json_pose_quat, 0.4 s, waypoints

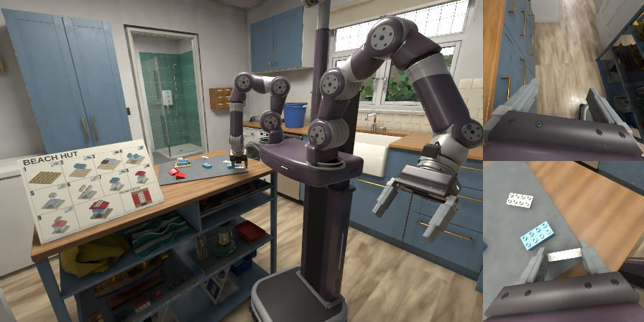R 149 -379 39, -27 -50 -82, -88 47 1, 62. L 155 515 182, 67 3 -74, 1 -100 -3, 94. Base. Camera 623 759 464, -37 -88 -31, -91 40 -4
{"right": {"position": [0.149, -0.379, 0.039], "rotation": [0.257, 0.494, -0.817, 0.151], "gripper": 0.062}, "left": {"position": [0.155, 0.515, 0.182], "rotation": [0.016, -0.933, 0.002, -0.358], "gripper": 0.094}, "base": [0.000, 0.000, 0.000]}

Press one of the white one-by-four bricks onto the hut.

{"right": {"position": [0.151, -0.381, 0.053], "rotation": [0.254, 0.498, -0.815, 0.148], "gripper": 0.051}}
